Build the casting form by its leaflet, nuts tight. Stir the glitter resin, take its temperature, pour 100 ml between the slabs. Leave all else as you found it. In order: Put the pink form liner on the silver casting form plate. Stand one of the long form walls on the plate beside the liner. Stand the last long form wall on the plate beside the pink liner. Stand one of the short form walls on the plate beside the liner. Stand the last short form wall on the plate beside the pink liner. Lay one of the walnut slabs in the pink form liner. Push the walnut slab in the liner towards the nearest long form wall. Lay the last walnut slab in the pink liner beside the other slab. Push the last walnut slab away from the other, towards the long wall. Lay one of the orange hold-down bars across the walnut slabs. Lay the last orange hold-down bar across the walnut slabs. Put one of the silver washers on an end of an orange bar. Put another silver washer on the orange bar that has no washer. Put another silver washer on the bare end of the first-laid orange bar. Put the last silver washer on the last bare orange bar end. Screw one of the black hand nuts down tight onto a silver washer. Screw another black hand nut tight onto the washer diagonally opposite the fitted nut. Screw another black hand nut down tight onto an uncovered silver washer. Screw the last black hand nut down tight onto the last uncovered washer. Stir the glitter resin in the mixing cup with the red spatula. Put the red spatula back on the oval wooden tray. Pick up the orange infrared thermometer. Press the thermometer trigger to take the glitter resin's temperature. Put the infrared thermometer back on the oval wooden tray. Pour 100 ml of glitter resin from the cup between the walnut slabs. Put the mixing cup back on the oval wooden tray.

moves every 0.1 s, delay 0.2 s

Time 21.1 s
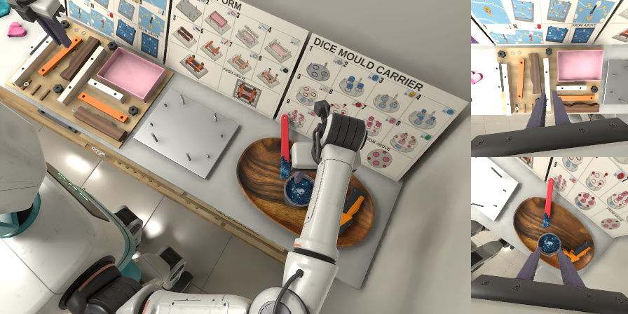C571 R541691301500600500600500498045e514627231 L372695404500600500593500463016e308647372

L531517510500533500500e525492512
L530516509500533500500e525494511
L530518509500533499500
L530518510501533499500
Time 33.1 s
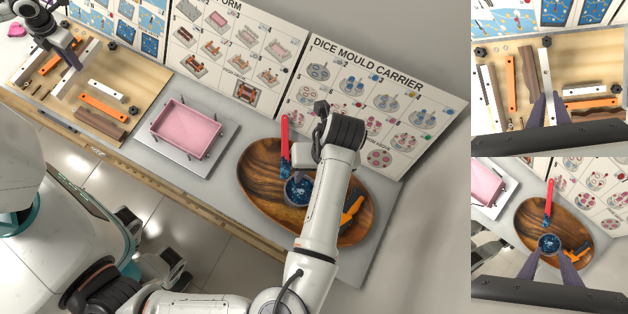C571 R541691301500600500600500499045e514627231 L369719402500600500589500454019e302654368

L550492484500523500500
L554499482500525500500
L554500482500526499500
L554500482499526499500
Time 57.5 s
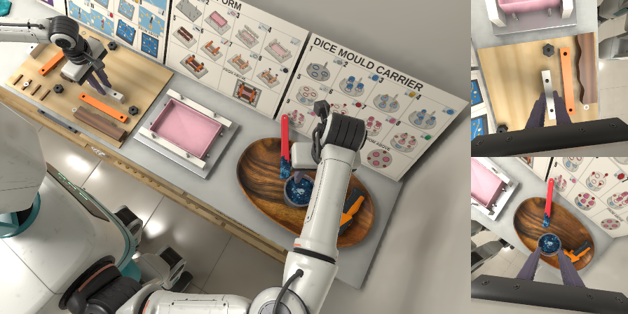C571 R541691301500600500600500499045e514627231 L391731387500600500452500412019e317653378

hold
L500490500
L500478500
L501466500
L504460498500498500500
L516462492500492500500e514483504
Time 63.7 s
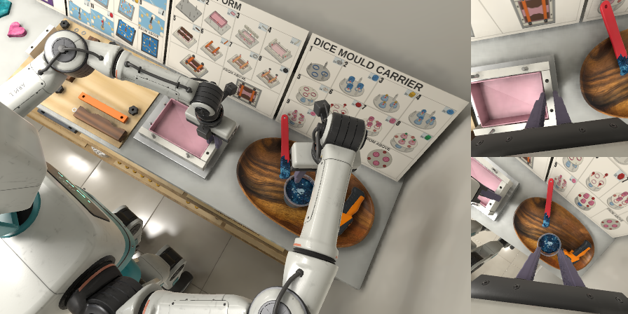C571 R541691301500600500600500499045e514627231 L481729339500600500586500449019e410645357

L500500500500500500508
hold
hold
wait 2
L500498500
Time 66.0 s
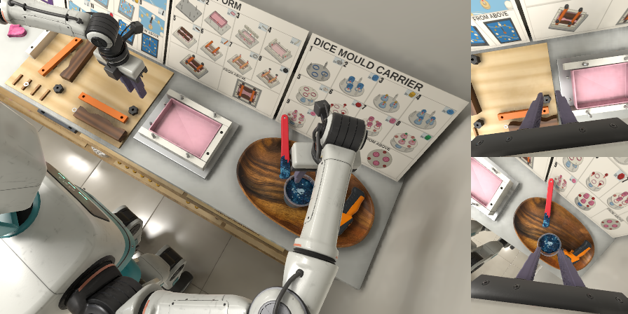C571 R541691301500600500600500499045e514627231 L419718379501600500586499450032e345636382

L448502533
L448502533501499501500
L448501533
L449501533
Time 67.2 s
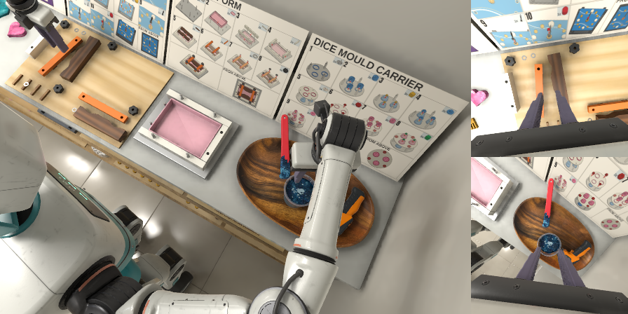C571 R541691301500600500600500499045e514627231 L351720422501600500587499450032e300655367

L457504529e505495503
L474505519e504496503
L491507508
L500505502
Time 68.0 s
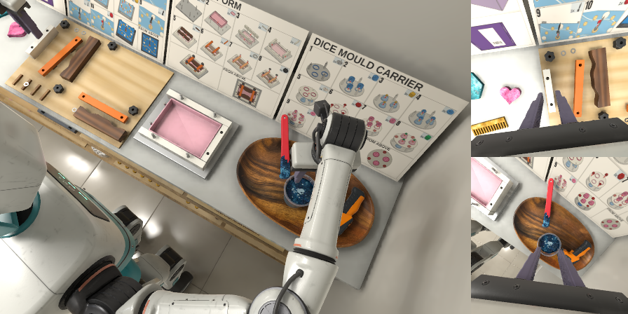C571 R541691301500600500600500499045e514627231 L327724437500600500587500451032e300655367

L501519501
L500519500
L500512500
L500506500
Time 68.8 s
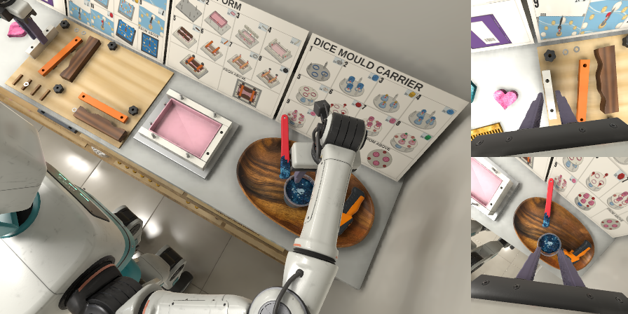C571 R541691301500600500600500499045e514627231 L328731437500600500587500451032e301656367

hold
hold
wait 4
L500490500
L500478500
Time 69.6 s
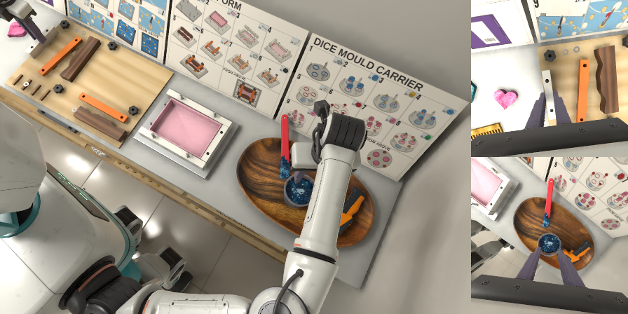C571 R541691301500600500600500499045e514627231 L328731437500600500587500451019e301656367

L501466500
L504459498
L516462490
L529471481
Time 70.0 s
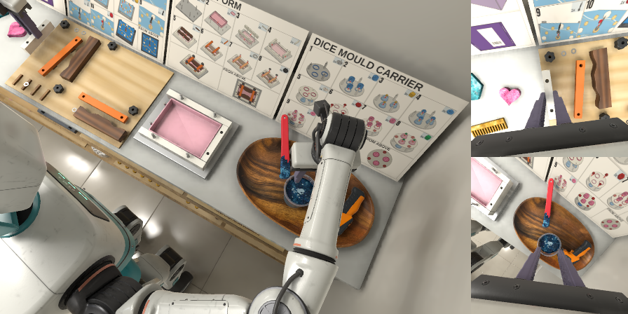C571 R541691301500600500600500499045e514627231 L328723437500600500587500451019e300655367

L540484473
L548495469
L551500467
L552501466499501499500
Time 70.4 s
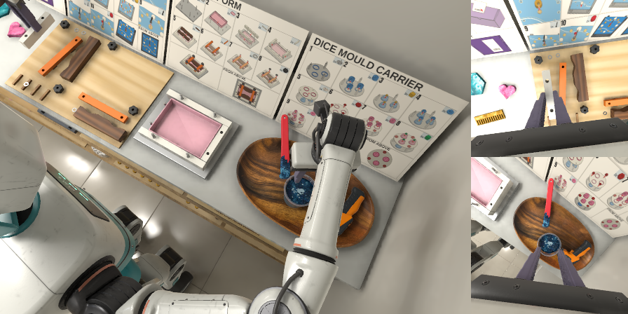C571 R541691301500600500600500499045e514627231 L339710430499600501587501451019e300654366

L552501466
L552501465e515488510
L552500466
L552500466
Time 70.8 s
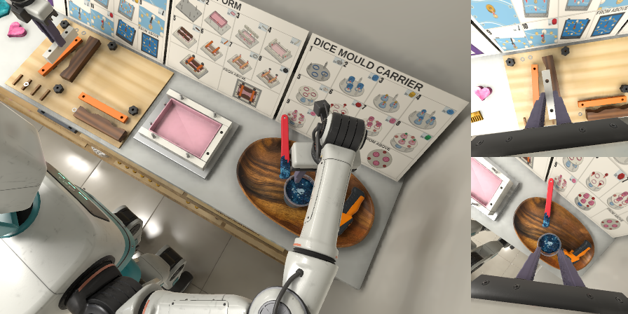C571 R541691301500600500600500499045e514627231 L361710415499600501587501450019e303652369

L552501466
L553501466
L553501466e537481514
L553500466
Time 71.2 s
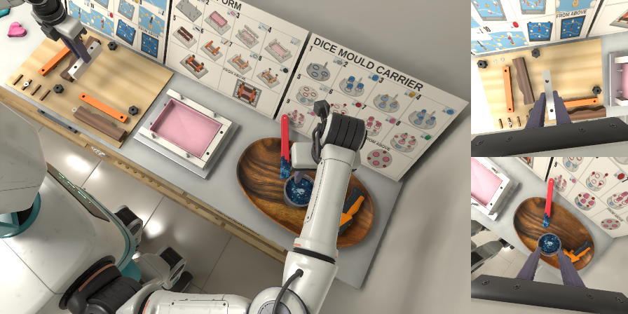C571 R541691301500600500600500499045e514627231 L383710400499600501587501450019e313646375

L552499466500501499500
L552501466
L552500467e551486505
L552500467499500499500e551488502
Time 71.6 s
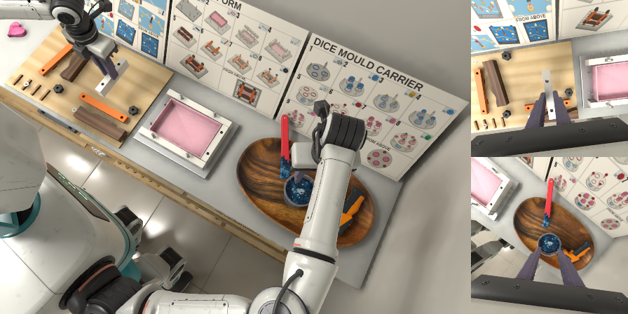C571 R541691301500600500600500499045e514627231 L406710385499600501587501450019e332639380

L550501468e551492499
L544504471e546495496
L527506482
L510508494
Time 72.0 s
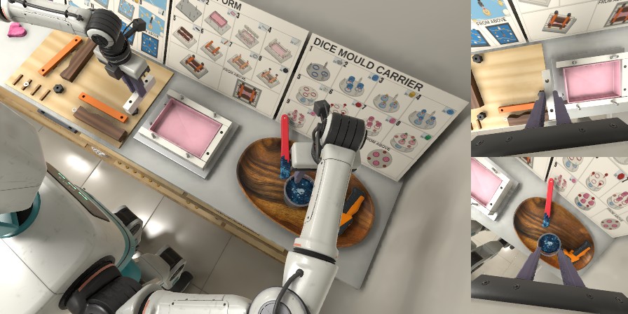C571 R541691301500600500600500499045e514627231 L428710371499600501586501450019e355634381

L501506500
hold
hold
hold
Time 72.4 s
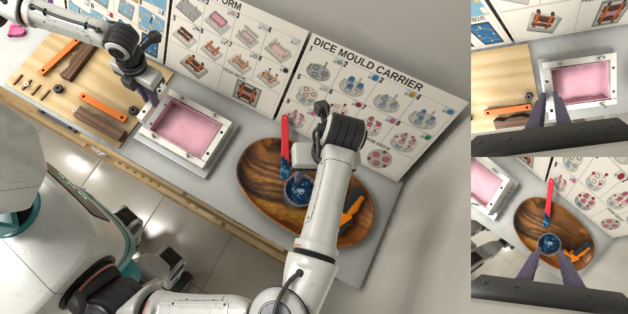C571 R541691301500600500600500499045e514627231 L435713366500600500586500450019e362634381

L500508501
L499516502
L499518502500500501500
L499516501
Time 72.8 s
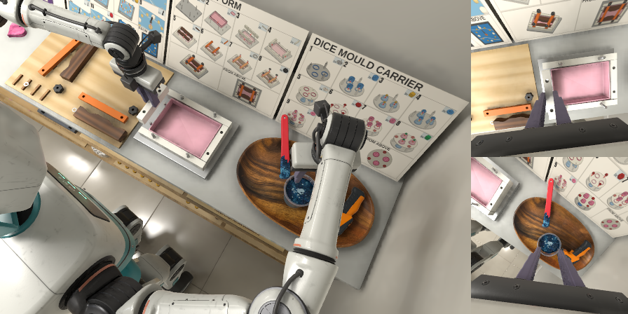C571 R541691301500600500600500499045e514627231 L435715366500600500586500450019e362635381

L500514500
L500512500
L501507499
L502503499
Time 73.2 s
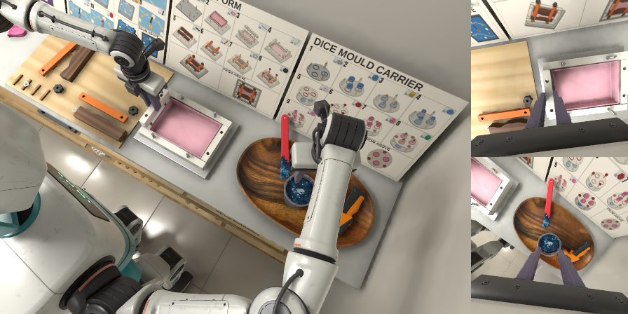C571 R541691301500600500600500499045e514627231 L434722367499600500586501450019e363638382

L502503499
L501504500
L500504500
L500504501
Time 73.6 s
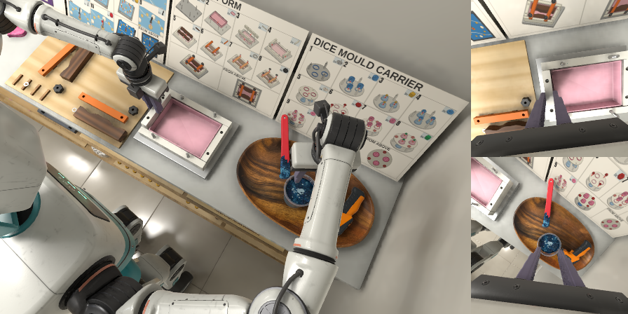C571 R541691301500600500600500499045e514627231 L435724366499600500586501450019e364639382

hold
hold
hold
L500500500
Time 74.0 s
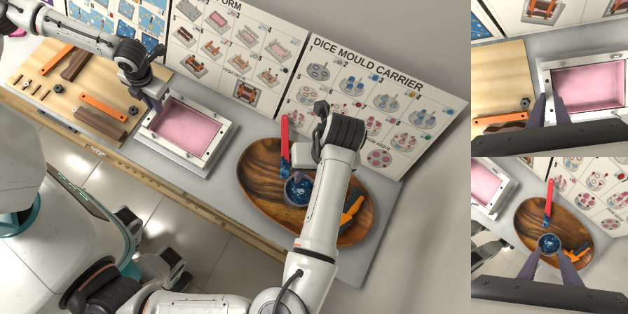C571 R541691301500600500600500499045e514627231 L435726366499600500586501450019e365640382

L500502500
L500505500
L500507501
L500505500
hold
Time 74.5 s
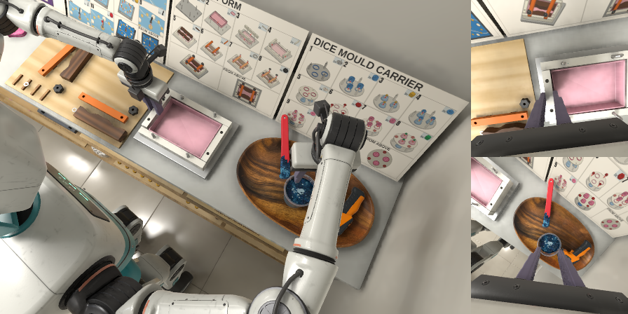C571 R541691301500600500600500499045e514627231 L435727366499600500586501450019e365641382

hold
L500500500500500500510
L500500500500500500508
hold
hold
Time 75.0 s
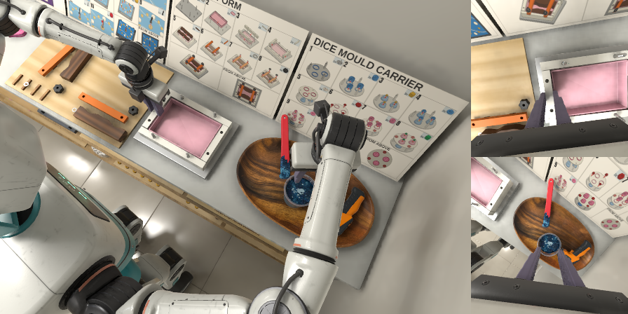C571 R541691301500600500600500499045e514627231 L435728366499600500586501450019e365641382

hold
hold
L500498500
L500487500e499491498
L498476500500502500522e495486497
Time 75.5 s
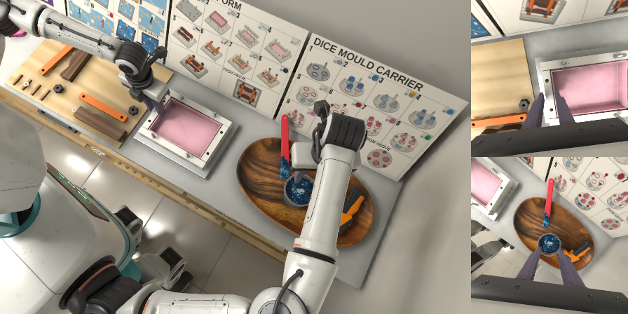C571 R541691301500600500600500499045e514627231 L435728366499600500586501450027e365641382

L488474498500512500500e486488499
L477479496500523500500e475493501
L469490495500530500500e469498502
L464499494500534500500
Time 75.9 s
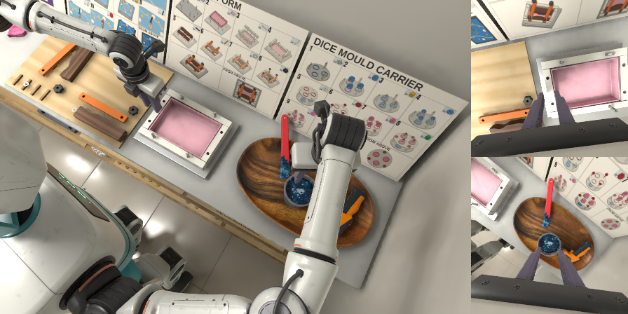C571 R541691301500600500600500499045e514627231 L433720366499600500582501443030e362637382

L463503494500535501500
L463504494500535501500
L463505494499535501500
L463504494499536501500e464508496
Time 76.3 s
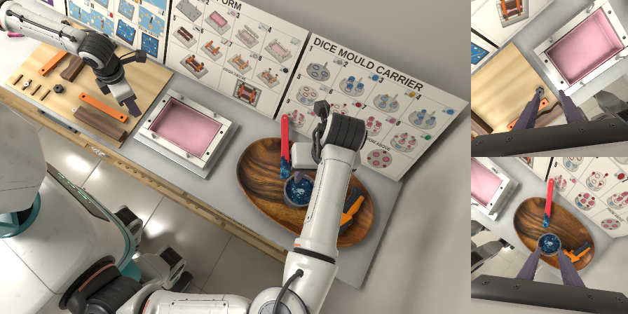C571 R541691301500600500600500499045e514627231 L418718364500600501546501411049e347638383

L463504493500536500500e462508493
L464504494500535500500e463510491
L465507494500534501500
L469509495500530501500
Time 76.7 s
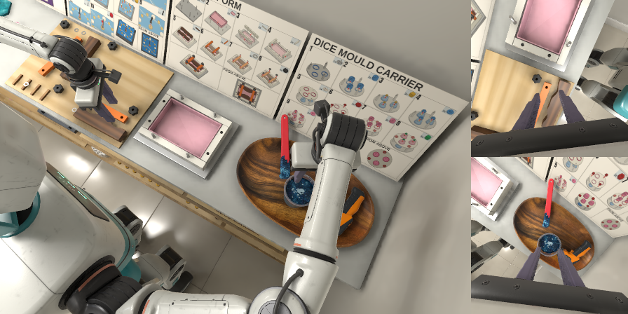C571 R541691301500600500600500499045e514627231 L402720361501600501493501400049e330643381

L480513496500519501500
L492515499500508501500
L498511500
L500504500
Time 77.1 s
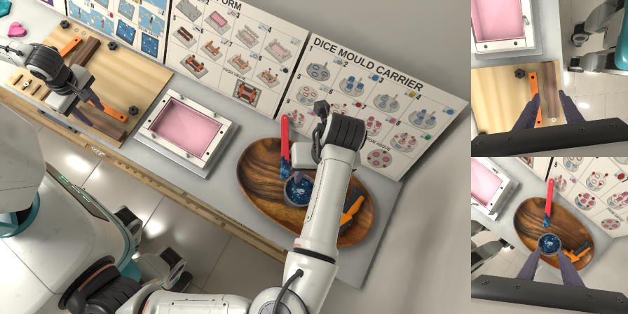C571 R541691301500600500600500499045e514627231 L389724359501600500453501412049e316648377

hold
hold
L501512500
L501523500
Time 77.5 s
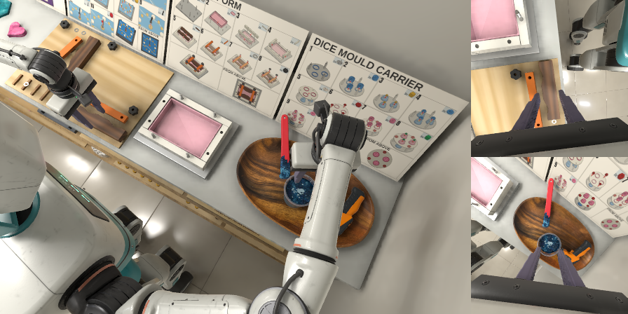C571 R541691301500600500600500499045e514626231 L389727359500600500451500413049e317649377

L500522500
L499515500
hold
L500502500
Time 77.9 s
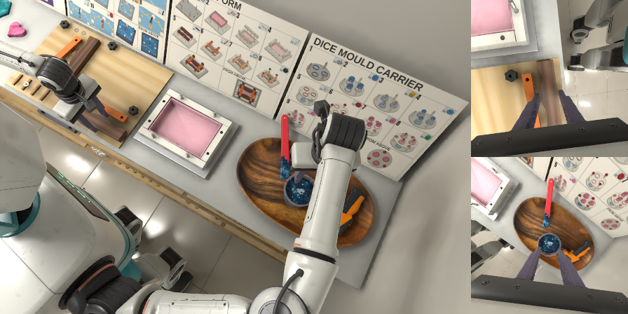C571 R541691301500600500600500499045e514626231 L389734359500600500451500413049e318652378

hold
L500500500500500500460
L500500500500500500460
L500500500500500500460
L500500500500500500460
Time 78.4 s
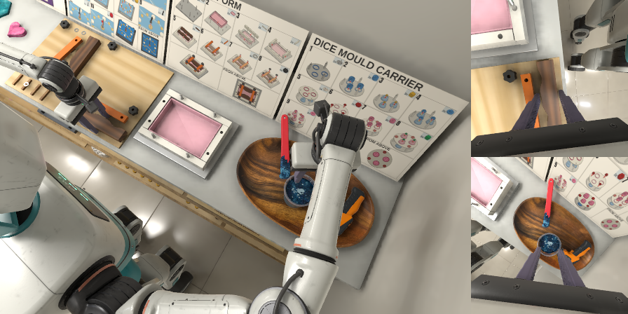C571 R541691301500600500600500499045e514626231 L389736359500600500451500413049e318652378

L500500500500500500490
L500500500500500500490
L500500500500500500490
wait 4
L500491500
L500480500
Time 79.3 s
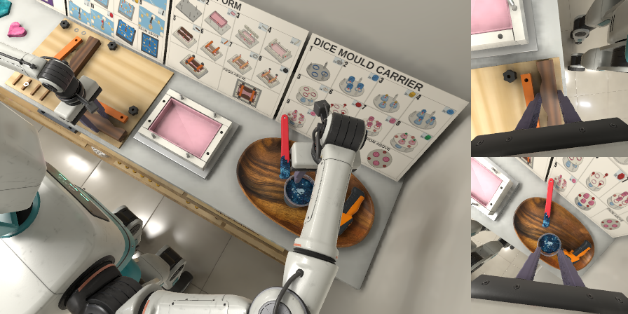C571 R541691301500600500600500499045e514626231 L389736359500600500451500413041e318652378

L500469500e496486496
L502462499
L513462497
L527468496
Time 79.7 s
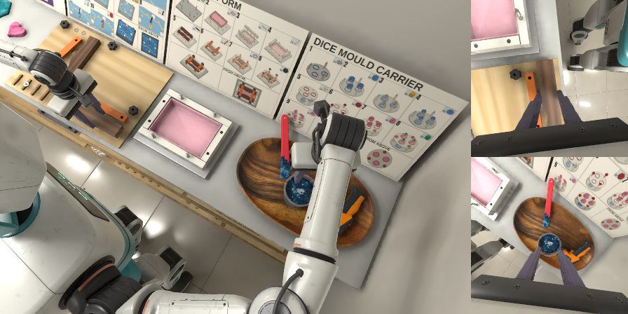C571 R541691301500600500600500499045e514627231 L389726359500600501451501413041e317649377

L542482494
L552494492
L556499491e562485508
L557500492500501499500e559489503
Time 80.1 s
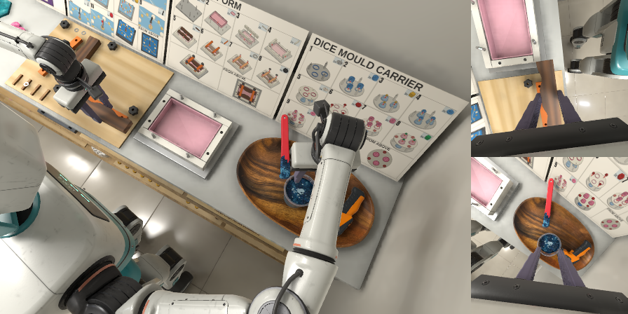C571 R541691301500600500600500499045e514627231 L402714356499600500451500413041e329641380

L557501491e557494499
L557501491e555497495
L557500492500501498500e553499491
L556500492e550501488
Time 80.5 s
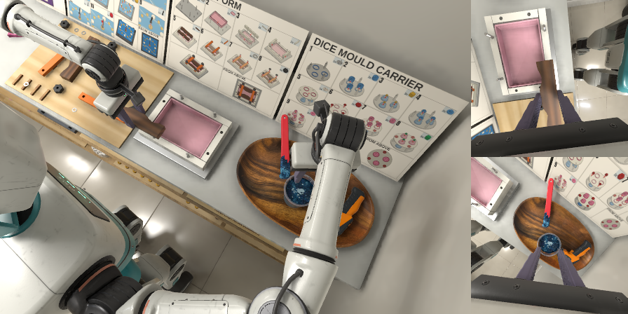C571 R541691301500600500600500499045e514627231 L427714352498600500451499413041e357636382

L552502493e547504486
L546504494e541506485
L528506497
L510508500
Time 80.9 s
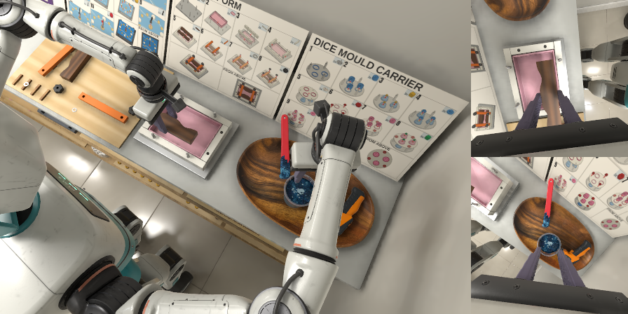C571 R541691301500600500600500499045e514626231 L450715348499600500450499413041e380636376

L501506502
hold
hold
hold
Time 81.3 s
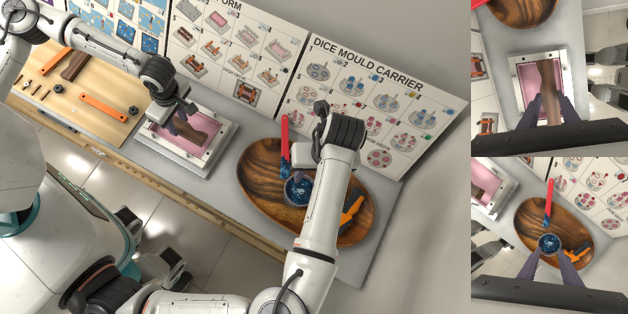C571 R541691301500600500600500499045e514627231 L455718348500600500450500414041e386638374

L499510501502501504500
L498520501503501506500
L499519500503500504500
L500510500
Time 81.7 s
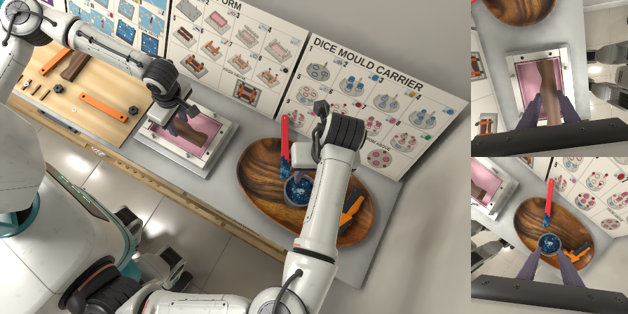C571 R541691301500600500600500499045e514627231 L455721348496600502449500414041e387639374

L500506500
L500506500
L502504499
L504501498
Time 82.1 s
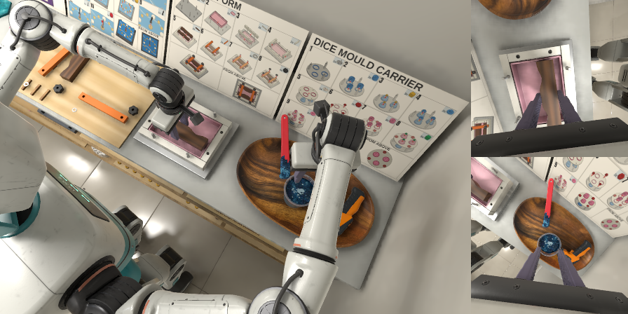C571 R541691301500600500600500499045e514627231 L455725348495600504449500414041e390642373

L503502499498500497500
L500506500497500495500
L498508501497500496500
L499507500498500498500e495501503
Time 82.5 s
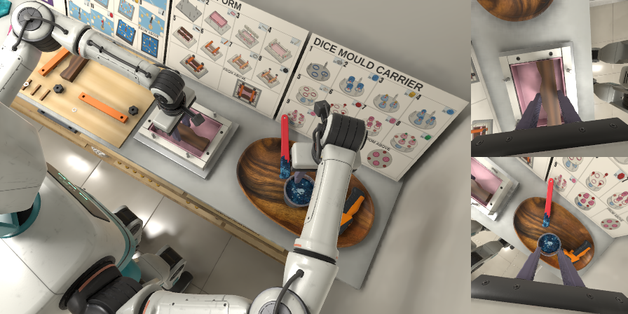C571 R541691301500600500600500499045e514627231 L456727348497600502449500414041e390643373

L500504500
hold
hold
L499503500
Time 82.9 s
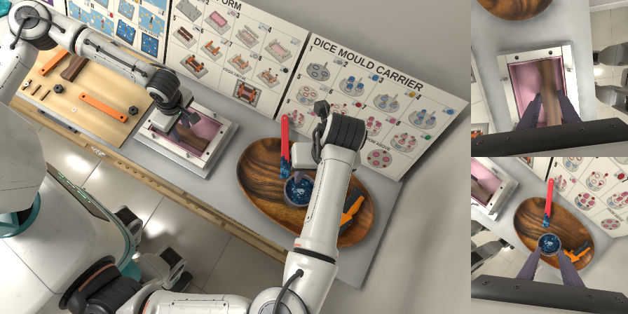C571 R541691301500600500600500499045e514627231 L456730348500600500449500414041e388644375

L499505500
L499506501
L499506501
hold
hold
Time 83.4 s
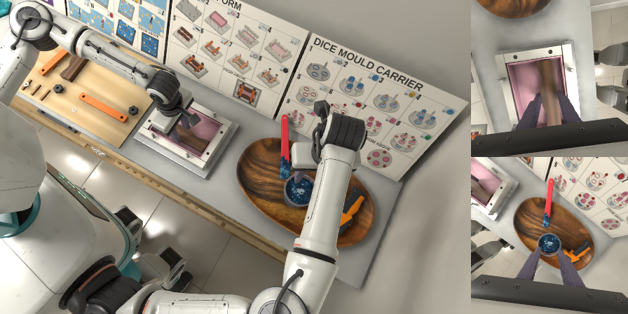C571 R541691301500600500600500499045e514627231 L455731348500600500449500414041e388645375

L500500500
hold
L500500500500500500510
L500500500500500500505
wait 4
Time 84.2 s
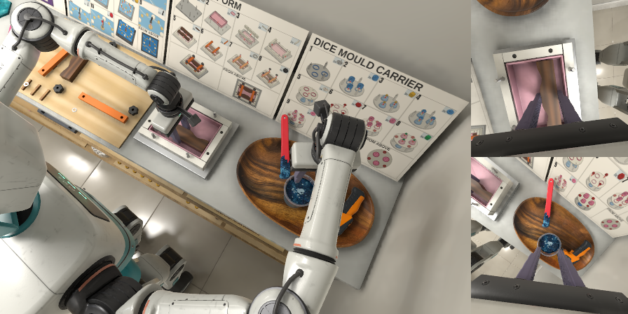C571 R541691301500600500600500499045e514627231 L455732348500600500449500414041e388646375

L500499500
L500495500
L500490500
L500488500
L499489499501500500540
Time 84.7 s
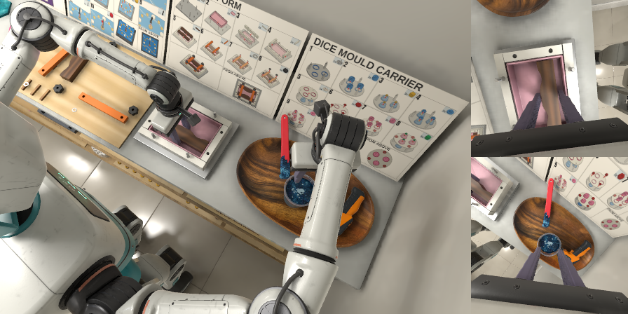C571 R541691301500600500600500499045e514627231 L455732348500600500450500414046e387645375

L497493495501500500540
L495498491500500500540
L494500490500500500540
L494502490500500500519
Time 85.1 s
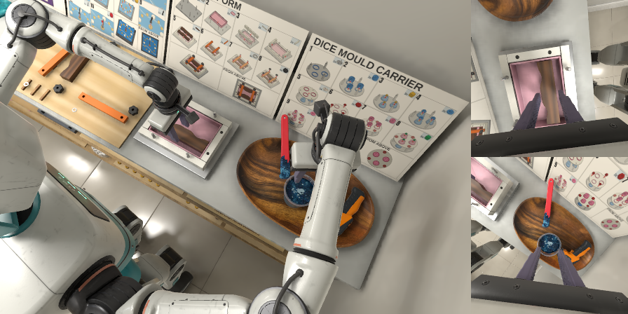C571 R541691301500600500600500499045e514627231 L455727347500600501449501414050e387643375

L497509494
L498516497
L498513497
L497505494e501498499
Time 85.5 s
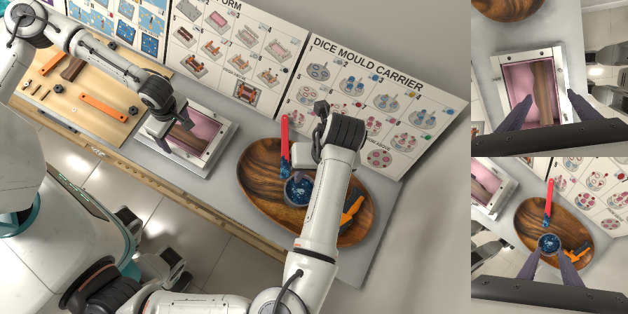C571 R541691301500600500600500499045e514627231 L452729343500600501449501414091e387643375

L496500492
L496499492
L496500493
L496500494
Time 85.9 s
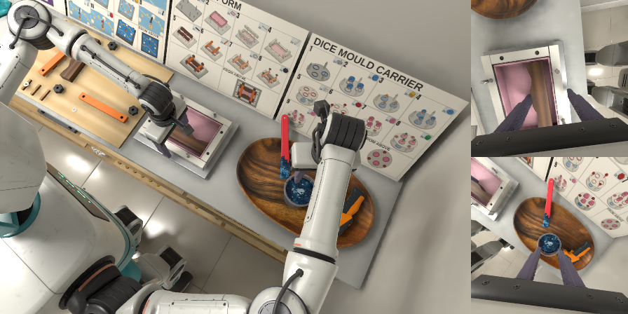C571 R541691301500600500600500499045e514627231 L451732341500600500450501414091e387644375

L497500496
hold
hold
L500491501
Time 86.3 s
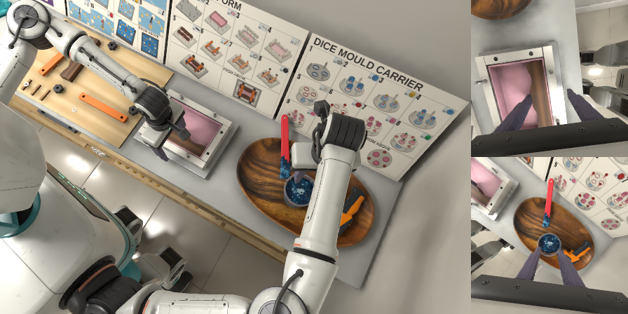C571 R541691301500600500600500499045e514627231 L450732339500600501450501414091e387643375

L501480502
L499469504500501500500
L494464507500504500463
L479474520500511500500e471488509
